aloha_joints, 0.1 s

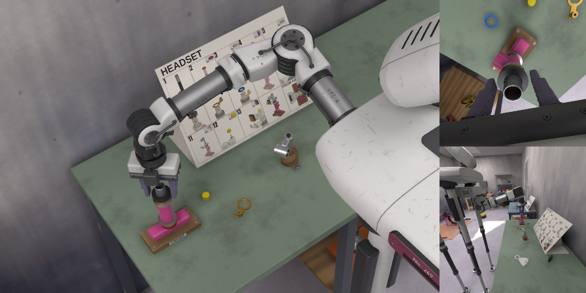R joints 11 108 -99 100 -73 78 128, 645 321 169, 0 0 -100, -68 -74 0, 54. Torso joints 668. Base. Camera -290 649 1398, 59 -31 -75, -56 -83 -9
[0.189, 1.888, -1.731, 1.741, -1.282, 1.365, 2.240, 0.50, 0.668, 0.000, 0.000, 0.000]

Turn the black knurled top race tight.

[0.195, 1.852, -1.700, 1.740, -1.314, 1.398, 1.777, 0.50, 0.668, 0.000, 0.000, 0.000]
